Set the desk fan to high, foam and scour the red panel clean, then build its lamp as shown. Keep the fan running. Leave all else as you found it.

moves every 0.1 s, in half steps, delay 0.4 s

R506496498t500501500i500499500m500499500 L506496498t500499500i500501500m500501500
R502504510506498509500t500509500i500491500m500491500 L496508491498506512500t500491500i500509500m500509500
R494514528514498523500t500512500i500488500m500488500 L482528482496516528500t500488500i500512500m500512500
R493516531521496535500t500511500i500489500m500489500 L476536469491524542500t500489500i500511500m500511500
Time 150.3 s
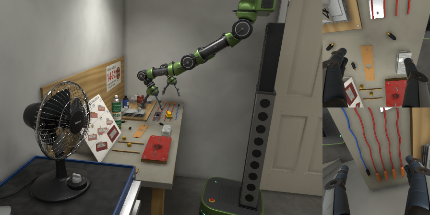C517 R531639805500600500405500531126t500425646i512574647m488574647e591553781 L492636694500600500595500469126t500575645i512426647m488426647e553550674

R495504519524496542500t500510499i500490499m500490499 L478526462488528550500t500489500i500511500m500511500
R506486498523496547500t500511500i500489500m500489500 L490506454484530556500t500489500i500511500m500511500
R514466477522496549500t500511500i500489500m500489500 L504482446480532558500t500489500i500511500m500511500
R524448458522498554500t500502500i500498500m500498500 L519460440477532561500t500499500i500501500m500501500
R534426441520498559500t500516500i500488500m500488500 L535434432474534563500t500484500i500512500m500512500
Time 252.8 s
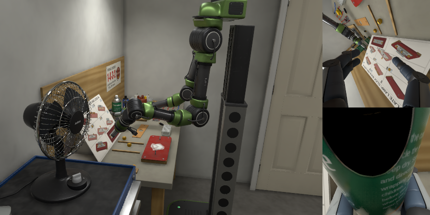C517 R419644675401508506506500600000t500492640i512511640m488508638e553603675 L455626562480550584439561449074t500546645i512455647m488455647e553604561

R502500500498500500500t500515492i500495499m500493498
R502500500496502503500t500503499i500499500m500499500
Rt500499500i500501500m500501500
Rt500499500i500502500m500502500
R502502502t500499499i500503500m500503500
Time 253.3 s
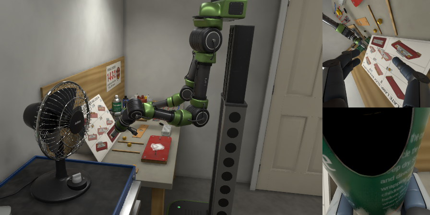C517 R419644675401508506506500600000t500492640i512511640m488508638e553603675 L455626562480550584439561449074t500546645i512455647m488455647e553604561

Rt500493501i500507502m500507502
Rt500478503i500523505m500523506
Rt500464503i500537505m500538506
Rt500461502i500536504m500537505
Rt500478501i500520502m500521502
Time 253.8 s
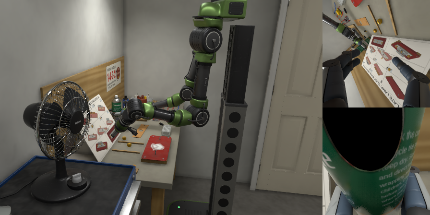C517 R419644674400507507507501600009t500487641i512514640m488512639e553603675 L455626561480550584439561449074t500546645i512455647m488455647e554604561

Rt500492500i500506500
hold
hold
hold
hold
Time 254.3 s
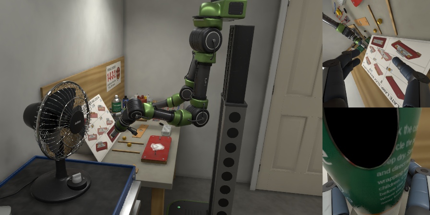C517 R419644675400507507507502600091t500445645i512554647m488552647e553603675 L455626562480550584439561449074t500546645i512455647m488455647e553604561

R508498500
R544494498502500500500
R587490496
R623482493500500498500
R631468493495500495500
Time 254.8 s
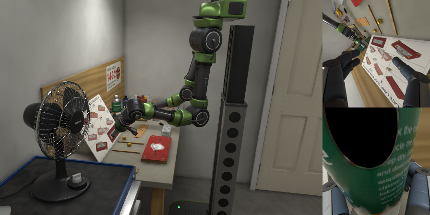C517 R419644675400507507507502600090t500446645i512553646m488553647e553603675 L455626562480550584439561449074t500546645i512455647m488455647e553604561

R603452505487502484500
R565442522478506472500
R543444543472510461500
R542454561469516455500
R556468581468520449500
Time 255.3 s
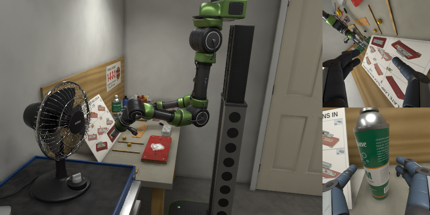C517 R440640673401510506507503600090t500446645i512553646m488553647e572604671 L456626562480550584439561449074t500546645i512455647m488455647e554604561

R571482596465526444500
R588494607466530439500
R599506611466534439500
R606516610469538443500
R610522607469540447500
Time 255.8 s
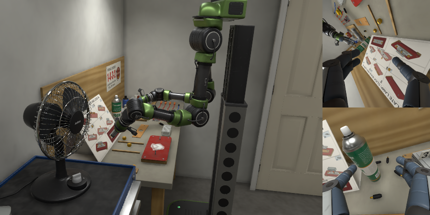C517 R451631685410543510520520596090t500446645i512553646m488553647e585603666 L455626562480550584439561449074t500546645i512455647m488455647e553604561

R615524600472542450500
R618524598473544452500
R622526593473546454500
R623526591473546456500
R623528589474548458500
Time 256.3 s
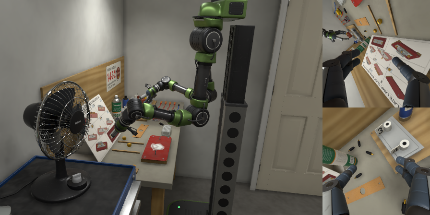C517 R472633707437576515551527582090t500446645i512553646m488553647e584602661 L455626562480550584439561449074t500546645i512455647m488455647e553604561

R623530589476548458500
R624534586476550460500
R621538581477550464500
R598548565480542471500
R570554546486530480500
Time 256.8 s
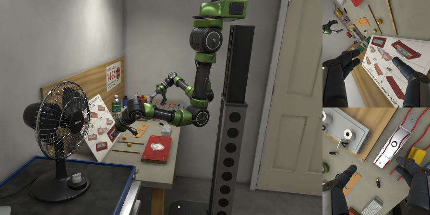C517 R502640730475596511585517550090t500446645i512553646m488553647e578603660 L455626562480550584439561449074t500546645i512455647m488455647e553604561

R537542523494516489500
R516522509
hold
hold
hold
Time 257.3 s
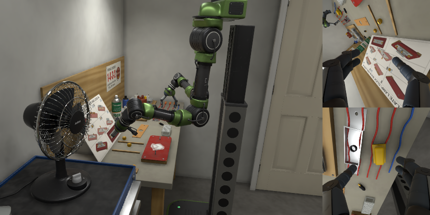C517 R525650744498600500598502519090t500446645i512553646m488553647e572604666 L455626562480550584439561449074t500546645i512455647m488455647e553604561

hold
hold
hold
hold
hold
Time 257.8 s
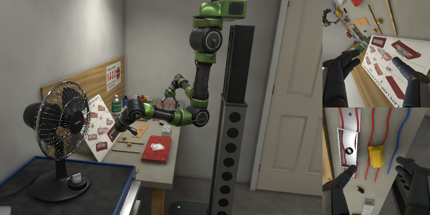C517 R526652744500600500598500517090t500446645i512553646m488553647e572604667 L455626562480550584439561449074t500546645i512455647m488455647e553604561

hold
hold
hold
hold
hold
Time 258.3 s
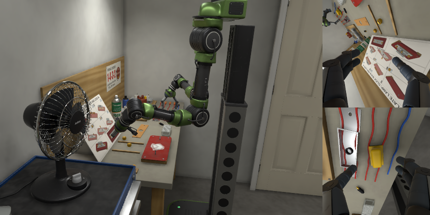C517 R526652744500600500598500518090t500446645i512553646m488553647e572604667 L455626562480550584439561449074t500546645i512455647m488455647e553604561

hold
hold
hold
hold
hold
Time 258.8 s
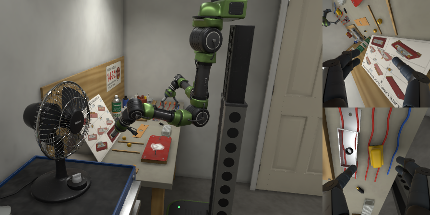C517 R526652744500600500598500518090t500446645i512553646m488553647e572604667 L455626562480550584439561449074t500546645i512455647m488455647e553604561

hold
hold
hold
hold
hold
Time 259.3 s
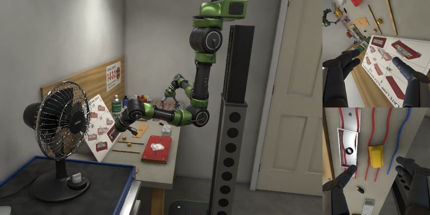C517 R526652744500600500598500518090t500446645i512553646m488553647e572604667 L455626562480550584439561449074t500546645i512455647m488455647e553604561

hold
hold
hold
hold
hold
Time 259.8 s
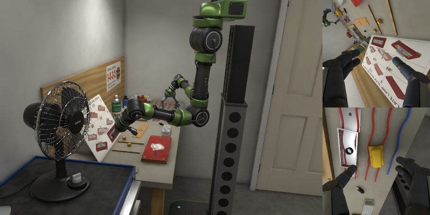C517 R526652744500600500598500518090t500446645i512553646m488553647e572604667 L455626562480550584439561449074t500546645i512455647m488455647e553604561

hold
hold
hold
hold
hold
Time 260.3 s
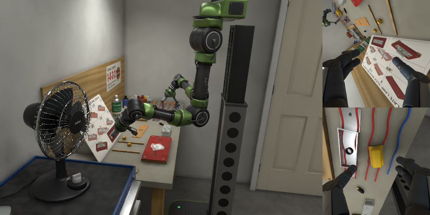C517 R526652744500600500598500518090t500446645i512553646m488553647e572604667 L455626562480550584439561449074t500546645i512455647m488455647e553604561

hold
hold
hold
hold
hold
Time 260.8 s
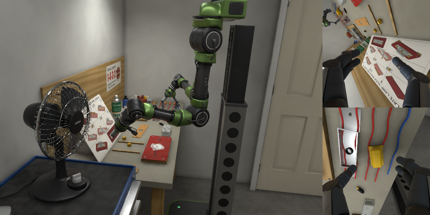C517 R526652744500600500598500518090t500446645i512553646m488553647e572604667 L455626562480550584439561449074t500546645i512455647m488455647e553604561

hold
hold
hold
R502530502t500505500i500495500m500496500
R503560504500502498500t500513500i500488500m500489500
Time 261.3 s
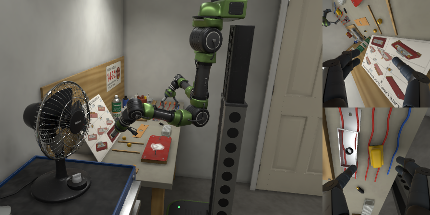C517 R526652744500600500598500518090t500446645i512553646m488553647e572604667 L455626562480550584439561449074t500546645i512455647m488455647e553604561

R505574503t500513500i500488500m500489500
R502564502t500512500i500488500m500489500
R502538502t500506500i500490500m500489500
R502518500t500511499i500492499m500492499
Rt500503500i500498500m500498500
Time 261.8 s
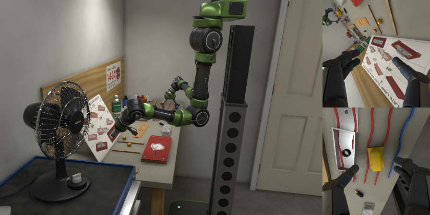C517 R526658745500600499599500517075t500454645i512545646m488546647e572604667 L455626562480550584439561449074t500546645i512455647m488455647e553604561

Rt500508499i500494499m500494499
Rt500521494i500482496m500482496
R502498500t500505500i500496500m500495500
Rt500493502i500505502m500504501
Rt500486503i500510502m500509502
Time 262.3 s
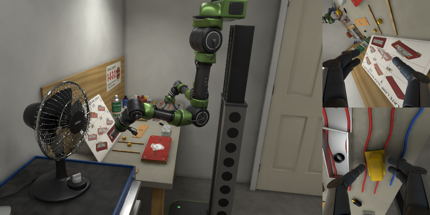C517 R526665745501600500599499517052t500466645i512534646m488535646e572604667 L455626562480550584439561449074t500546645i512455647m488455647e553604561

Rt500492501i500506501
Ri500502500
hold
hold
hold
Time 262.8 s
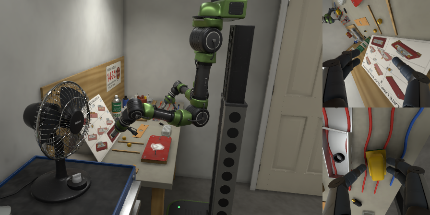C517 R526665745501600500599499517046t500468645i512531647m488531646e572604667 L455626562480550584439561449074t500546645i512455647m488455647e553604561

hold
hold
hold
hold
hold
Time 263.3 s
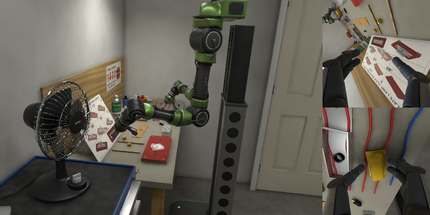C517 R526665745501600500599499517050t500465645i512533647m488533647e572604667 L455626562480550584439561449074t500546645i512455647m488455647e553604561

hold
hold
hold
hold
hold
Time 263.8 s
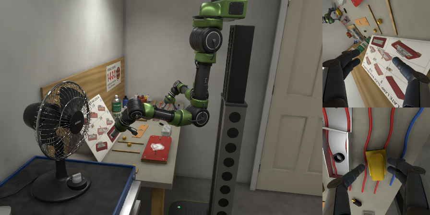C517 R526665745501600500599499517051t500465645i512533647m488533647e572604667 L455626562480550584439561449074t500546645i512455647m488455647e553604561

hold
hold
hold
hold
hold
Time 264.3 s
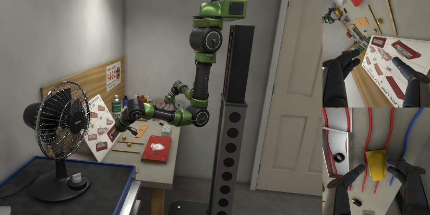C517 R526665745501600500599499517051t500465645i512533647m488533647e572604667 L455626562480550584439561449074t500546645i512455647m488455647e553604561

hold
hold
R504498499500500502500t500502500i500498500m500498500
Rt500505500i500495500m500495500
R504500499500498502500
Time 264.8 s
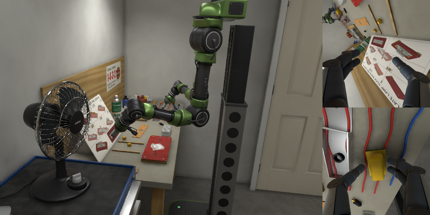C517 R526665745501600500599499517051t500465645i512533647m488533647e572604667 L455626562480550584439561449074t500546645i512455647m488455647e553604561

Rt500505500i500495500m500495500
Rt500505500i500495500m500495500
Rt500505500i500495500m500495500
Rt500505500i500495500m500495500
Rt500504500i500495500m500495500
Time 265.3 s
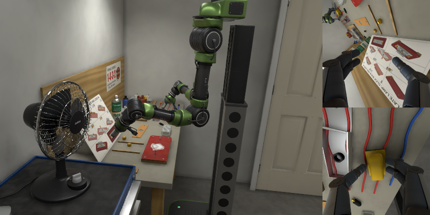C517 R526665745500600500598500517042t500470645i512529647m488529647e572604667 L455626562480550584439561449074t500546645i512455647m488455647e553604561

Rt500504500i500495500m500495500
Rt500504500i500495500m500495500
Rt500505499i500496499m500496499
Rt500517494i500488496m500488496
Rt500527487i500479491m500479491
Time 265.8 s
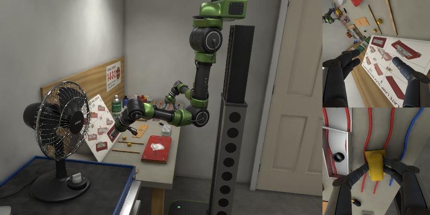C517 R526665745500600500598500518029t500476645i512522647m488522647e572604667 L455626562480550584439561449074t500546645i512455647m488455647e553604561

Rt500530485i500477490m500476490
Ri500475489m500475489
hold
hold
hold
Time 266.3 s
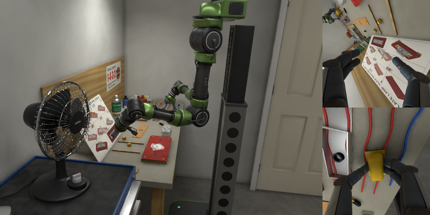C517 R526665745500600500598500518024t500479645i512520646m488520647e572604667 L455626562480550584439561449074t500546645i512455647m488455647e553604561

R502498500
hold
hold
hold
R499464496500498500500
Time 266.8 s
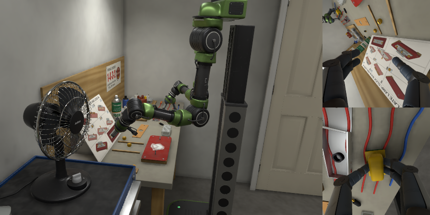C517 R526665745500600500598500518023t500480644i512520646m488520646e572604667 L455626562480550584439561449074t500546645i512455647m488455647e553604561

R491434485500496500500
R464428452500490500500
R435446415500482498500
R415464388500476498500
R409472377500472498500
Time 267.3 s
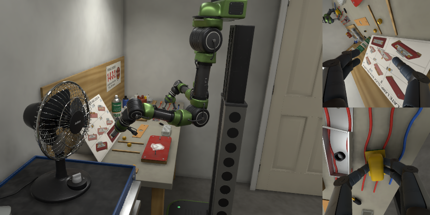C517 R526662745500600500598500518023t500480644i512520646m488520646e572604667 L455626562480550584439561449074t500546645i512455647m488455647e553604561

R413478374500472500500
R416480371500472500500
R420482369500472500500
R423484364498470500500
R429486361498470500500
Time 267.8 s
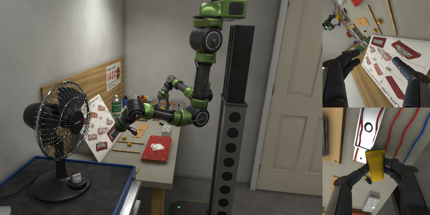C517 R510651725502600500594498533023t500480644i512520646m488520646e577603662 L455626562480550584439561449074t500546645i512455647m488455647e553604561

R434488358498468500500
R444490354500468500500
R451492352500466500500
R461492349498466500500
R471494347498466500500
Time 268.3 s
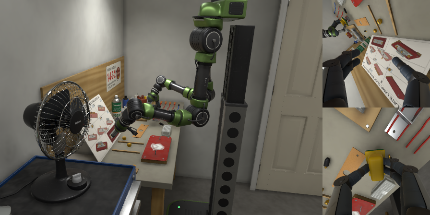C517 R493648695503600502585497553023t500480644i512520646m488520646e583603665 L455626562480550584439561449074t500546645i512455647m488455647e553604561

R485496344498464500500
R497496344498464502500
R511500345496462503500
R526502346496462503500
R543506351496460501500
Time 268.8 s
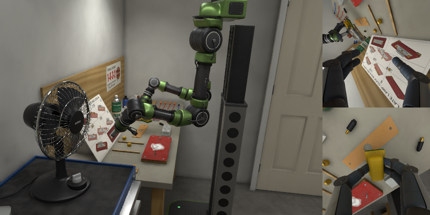C517 R483646662503600503568496573023t500480644i512520646m488520646e579604671 L455626562480550584439561449074t500546645i512455647m488455647e553604561

R560508356496458501500
R576514365496458501500
R590518375494458501500
R603526397494458501500
R603536423496462501500
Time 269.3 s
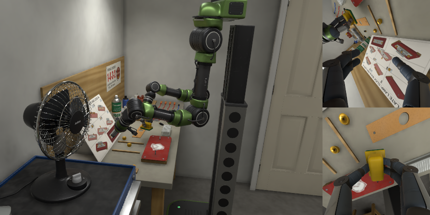C517 R486646631501600503547497588023t500480644i512520646m488520646e574604673 L455626562480550584439561449074t500546645i512455647m488455647e553604561

R577550455496474499500
R541558480
R513544495
R502524502
hold
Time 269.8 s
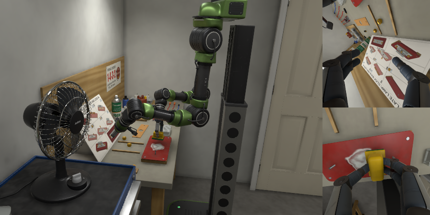C517 R505651606499600501517499598023t500480644i512520646m488520646e575604676 L455626561480550584439561449074t500546645i512455647m488455647e553604561

hold
hold
hold
R502500502
R502502502
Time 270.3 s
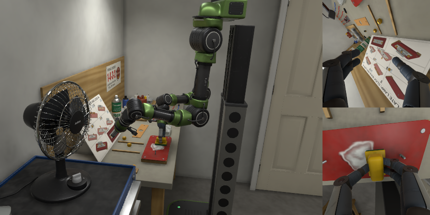C517 R509659603500600500512500599023t500480644i512520646m488520646e576604678 L455626562480550584439561449074t500546645i512455647m488455647e553604561

R502506502t500527487m500474489
R502508491
R500510465
R496508438
R492510418
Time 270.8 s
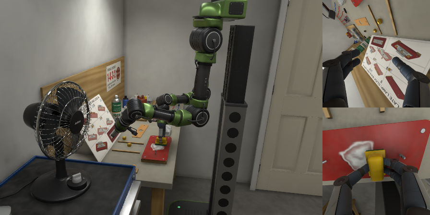C517 R509659603500600500512500599023t500480644i512520646m488520646e576604678 L455626562480550584439561449074t500546645i512455647m488455647e553604561

R491510412
R493510410
R494510428
R499510484
R502510542
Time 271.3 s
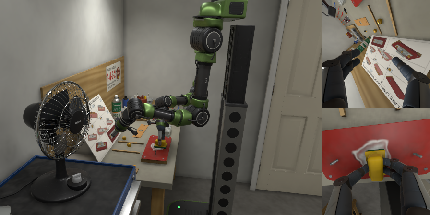C517 R508659592500600500512500599023t500479644i512520646m488520646e571604673 L456626562480550584439561449074t500546645i512455647m488455647e553604561

R503510581
R506510595
R506512597
R504512577
R498512523t500529487m500476490
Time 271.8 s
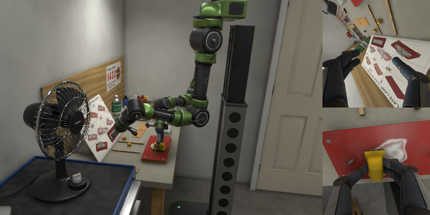C517 R507659586500600500512500599023t500479644i512519646m488519646e566604667 L455626561480550584439561449074t500546645i512455647m488455647e553604561

R492512467
R487512429
R484512414
R483512412
R486512429
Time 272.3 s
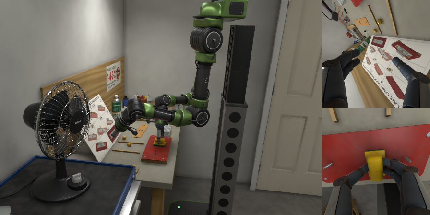C517 R507659599500600499512501599023t500479644i512519645m488519645e574604675 L456625562480550584439561449074t500546645i512455647m488455647e553604561

R493510485
R500510543
R503512581
R506512595
R506512597
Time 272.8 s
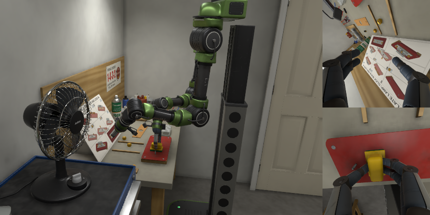C517 R503659582500600500512500599023t500479644i512519645m488519646e563604665 L455626562480550584439561449074t500546645i512455647m488455647e553604561

R507512578
R502512522
R498512466
R494512428
R492512414
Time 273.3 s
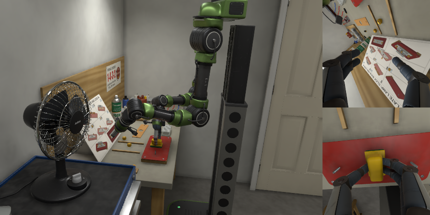C517 R503659598500600499512501599023t500479644i512519645m488519645e570604672 L456626562480550584439561449074t500546645i512455647m488455647e553604561

R493512410
R495512420
R498512447
hold
hold
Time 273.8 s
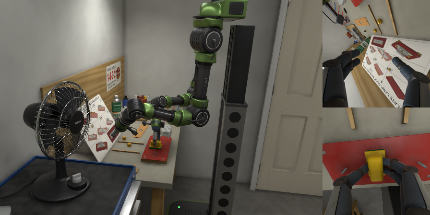C517 R501659589500600500512500599023t500479644i512519645m488519645e566604668 L456626562480550584439561449074t500546645i512455647m488455647e553604561

hold
hold
hold
hold
hold
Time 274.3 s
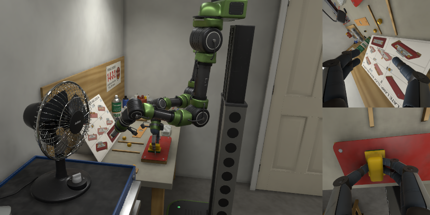C517 R500659580500600500512500599023t500479644i512519645m488519645e561603662 L456626562480550584439561449074t500546645i512455647m488455647e553604561

hold
hold
R498476513502502500500
R490446531502506500500
R470436569502514502500
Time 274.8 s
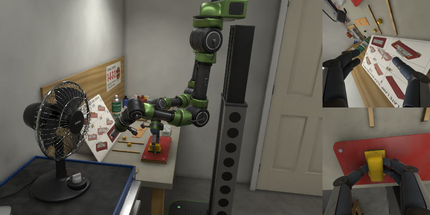C517 R500659580500600500512500599023t500479644i512519645m488519645e561603662 L456626562480550584439561449074t500546645i512455647m488455647e553604561

R457452608502522500500
R453474637502528500500
R455482647502530500500
R459486650504530499500
R464488651504530499500
